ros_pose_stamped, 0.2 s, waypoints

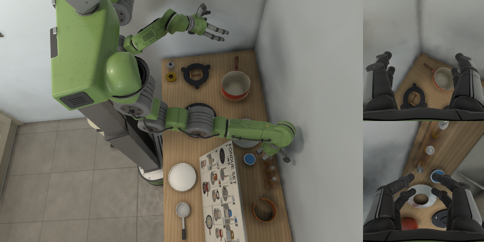R 538 -372 908, -1 1 -100, -96 -29 0, 35, tips 18 -26 147, 18 25 147, -18 25 147, -18 -26 147. L 458 199 1163, 79 21 -58, 26 -96 0, 126, tips 18 74 147, 18 -74 147, -18 -74 147, -18 74 147. Base. Camera 202 -607 2040, -1 40 -91, 96 -24 -11
right_pose: {position: {x: 0.5383, y: -0.3723, z: 0.9077}, orientation: {x: -0.804, y: 0.594, z: 0.004, w: 0.000}}
right_gripper: {position: 0.0350}
right_thumb: {thumb_x: 0.0184, thumb_y: -0.0256, thumb_z: 0.1468}
right_index: {index_x: 0.0184, index_y: 0.0254, index_z: 0.1465}
right_middle: {middle_x: -0.0184, middle_y: 0.0254, middle_z: 0.1465}
right_ring: {ring_x: -0.0184, ring_y: -0.0255, ring_z: 0.1466}
left_pose: {position: {x: 0.4575, y: 0.1991, z: 1.1627}, orientation: {x: -0.880, y: -0.118, z: -0.457, w: 0.060}}
left_gripper: {position: 0.1261}
left_thumb: {thumb_x: 0.0184, thumb_y: 0.0740, thumb_z: 0.1466}
left_index: {index_x: 0.0184, index_y: -0.0740, index_z: 0.1466}
left_middle: {middle_x: -0.0184, middle_y: -0.0741, middle_z: 0.1465}
left_ring: {ring_x: -0.0184, ring_y: 0.0741, ring_z: 0.1465}
base: {forward: 0.0000, left: 0.0000, turn_left: 0.000}

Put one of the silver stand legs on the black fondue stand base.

right_pose: {position: {x: 0.5431, y: -0.3736, z: 0.8910}, orientation: {x: -0.815, y: 0.580, z: 0.001, w: 0.002}}
right_index: {index_x: 0.0184, index_y: 0.0252, index_z: 0.1471}
right_middle: {middle_x: -0.0184, middle_y: 0.0252, middle_z: 0.1471}
right_ring: {ring_x: -0.0184, ring_y: -0.0260, ring_z: 0.1472}
left_pose: {position: {x: 0.4574, y: 0.1990, z: 1.1627}, orientation: {x: -0.879, y: -0.118, z: -0.457, w: 0.059}}
left_index: {index_x: 0.0184, index_y: -0.0741, index_z: 0.1465}
